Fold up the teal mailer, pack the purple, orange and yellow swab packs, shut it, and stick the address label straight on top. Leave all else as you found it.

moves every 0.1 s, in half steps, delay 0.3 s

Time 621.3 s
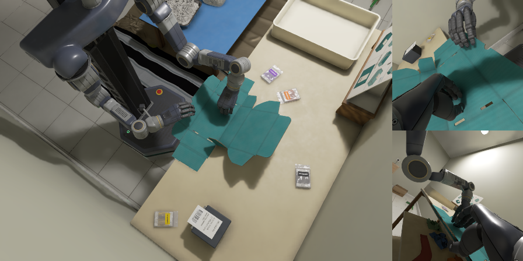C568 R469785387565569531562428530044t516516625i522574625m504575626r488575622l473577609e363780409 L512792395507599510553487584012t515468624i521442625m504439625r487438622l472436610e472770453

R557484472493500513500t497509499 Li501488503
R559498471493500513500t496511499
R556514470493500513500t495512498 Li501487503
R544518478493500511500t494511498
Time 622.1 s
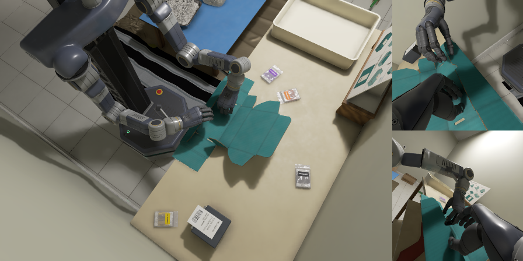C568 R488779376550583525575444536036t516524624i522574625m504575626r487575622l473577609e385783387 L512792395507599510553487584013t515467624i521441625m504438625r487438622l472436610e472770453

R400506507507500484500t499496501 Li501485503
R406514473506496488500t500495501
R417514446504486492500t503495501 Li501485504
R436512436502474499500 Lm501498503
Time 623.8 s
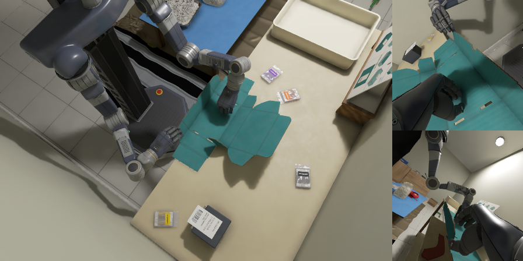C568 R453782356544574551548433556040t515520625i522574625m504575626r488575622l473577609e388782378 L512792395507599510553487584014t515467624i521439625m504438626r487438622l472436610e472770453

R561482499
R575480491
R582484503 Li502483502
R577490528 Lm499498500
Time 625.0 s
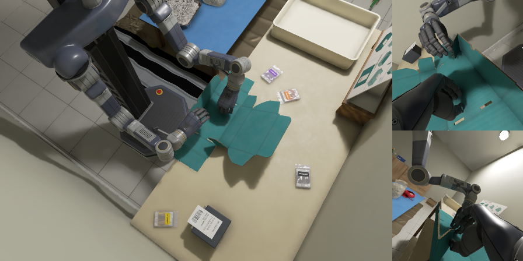C568 R482781377543574551548433556040t514519624i522574625m504575626r488575622l473577609e393781380 L512792395507599511553487584014t515467624i521438625m504438625r487438622l472436610e472770453

R512462426t501499501
R496458406 Li502483503m501500501
R474468408t501499500
R468480428 Lm501501500
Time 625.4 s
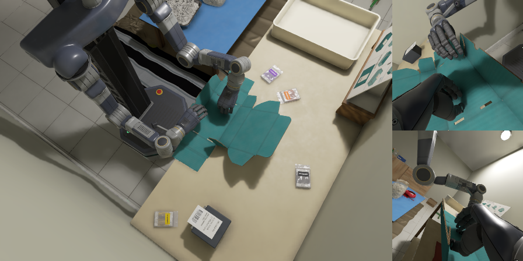C568 R481783380544574551548433556039t514520624i522574625m504575626r488575622l473577609e391782382 L512792395507599510553487584015t515467624i521439626m504437626r487438622l472436610e472770453

R476492455
R489498480
Li501482503m499500500
hold
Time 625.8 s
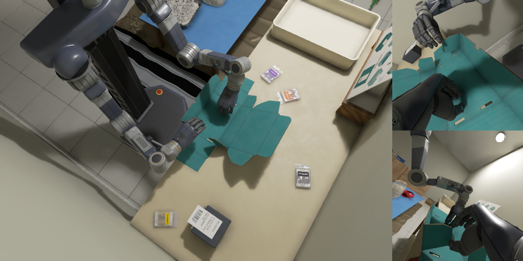C568 R477775361544574551548433556040t515519624i522574625m504575626r488575622l473577609e397779372 L512792395507599511553487584014t515467624i521439626m504438626r487438622l472436610e472770453

hold
hold
R469516468493504495500t500504500i499497500m500495499r500495500l500496500
R438530437490506490500t500505500i499496500l500495500
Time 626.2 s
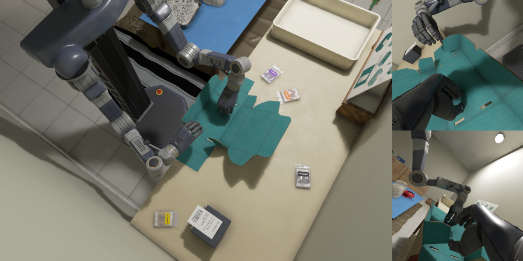C568 R475775358544574551548433556040t515519624i522574625m504575626r488575622l473577609e398778371 L512792395507599510553487584014t515467624i521439626m504438626r487438622l472436610e472770453

R421530425489508486500i500496500m500496500 Li501482502
R419524426487508487500t501509499i500496500m500498500
R419522432487510487500t500501500i500499500e463496473
R424528438490508488500t500509498i500495499m500497499e451496468
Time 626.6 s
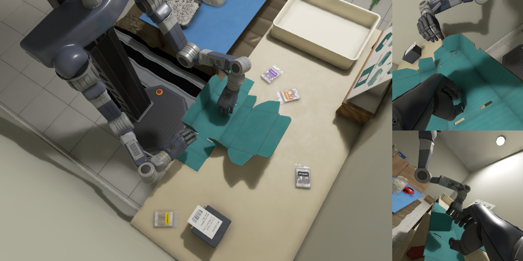C568 R467778349549574546547433558033t515523624i521571625m504570625r488571622l473573609e395779370 L512792395507599510553487584014t515467624i521439626m504438626r487438622l472436610e472770453

R446560456497504490500t499497500i500501500m500500501e455496473
R476586480501500492500t500497501m500501501e474496480 Li502482503
R506566513502500496500 Lm501500500
R524526539
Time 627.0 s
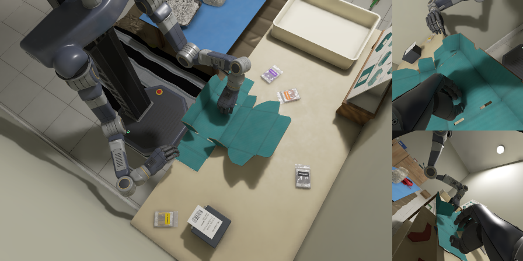C568 R450784333560571537544433560023t515529623i521567625m504568625r488570622l473572609e387779367 L512792395507599510553487584014t515467624i521439625m504439625r487438622l472436610e472770453

R531492547
R530470543497500505500
R527444530490498510500
R525424521487494513500 Lm499500500
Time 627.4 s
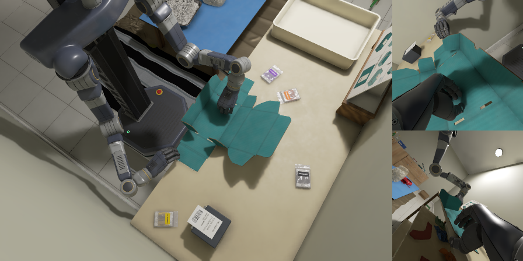C568 R452795337562569538541431559030t515524625i521569625m504570626r488570622l473572609e384780369 L512792395507599511553487584014t515467624i521439625m505439625r487438622l472436610e472770453

R526418523486490514500t499500500 Li501482504
R531422532484488515500
R537430545483488514500t499501499
R537438555484488513500t499502499
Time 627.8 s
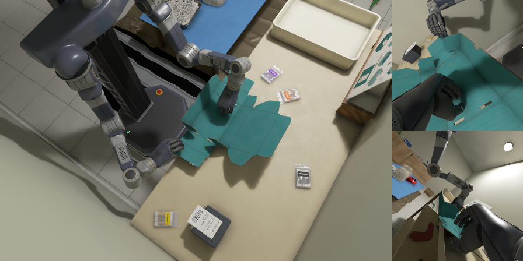C568 R457782343555576534545439565031t516524625i521569625m504570626r488570622l473572609e385780370 L512792395507599511553487584014t515467624i521438625m504439625r487438622l472436610e472770453

R539448564483488511500
R543458568483490511500t499503499
R546470573485494510500
R548482575486498511500
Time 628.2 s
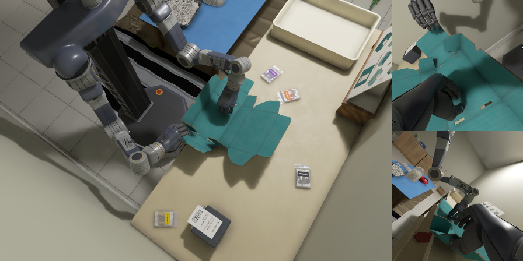C568 R464767352543586528544453576032t515523624i521569625m504570626r488570622l473572609e391777363 L512792395507599511553487584013t515467624i521439626m504439625r487438622l472436610e473770453

R552496574489500512500t500503500 Li502481502
R557508570493502511500
R556524565492502509500
R554540560491502508500
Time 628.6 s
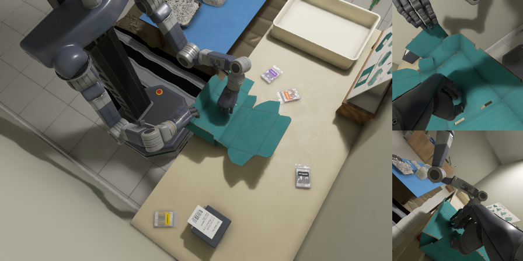C568 R474761367534592519545466583031t515524624i521569625m504570626r488570622l473572609e398774360 L512792395507599511553487584013t515467624i521439626m504439625r487438622l472436610e473770453

R548558546491504508500
R538572531488504507500t499501500e490508510
R520582512489502506500
R503582497493502503500
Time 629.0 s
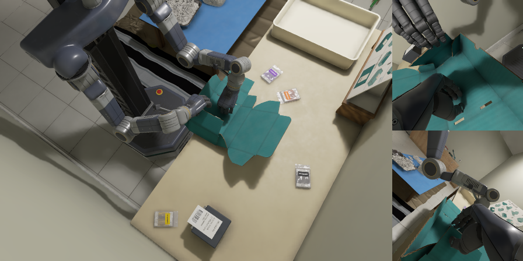C568 R485767380528595513548475584029t515525624i521569625m504570626r488570622l473572609e405772362 L512792395507599511553487584014t515467624i521439625m504439625r487438622l472436610e472770453

R496554495t499498501 Li501482503
R499514498
R500464497502498499500t500495501
R497424493503498497500t500493501
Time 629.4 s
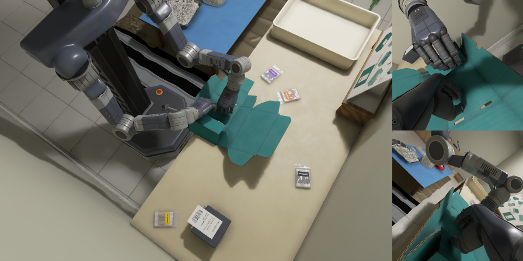C568 R488783382524597506551483584026t514528624i521569625m504570626r488570622l473572609e403775365 L512792395507599511553487584014t515467624i521438625m504439625r487438622l472436610e472770453

R484410477505500496500
R474416462508498494500t500495501
R467422452511496491500
R461428446512496490500t501500500
